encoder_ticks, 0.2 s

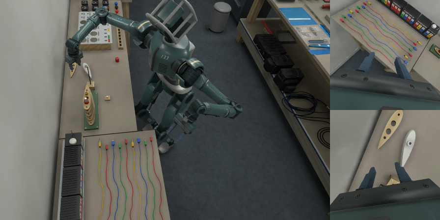R joints 101 65 -109 90 -94 82 103, 482 -434 139, 4 -15 -99, -98 -20 -1, 55. L joints 133 115 -106 133 -101 79 19, 362 439 282, 67 0 -74, 0 -100 0, 57. Torso joints 397. Base. Camera 866 794 1357, -44 -39 -81, -76 64 11
3195,2793,803,3074,975,2980,3223,55,3562,3354,838,3562,899,2947,2267,57,397,0,0,2048

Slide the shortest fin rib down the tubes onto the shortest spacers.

3168,2819,803,3036,981,2955,3267,55,3562,3354,838,3562,899,2948,2267,57,397,0,0,2048
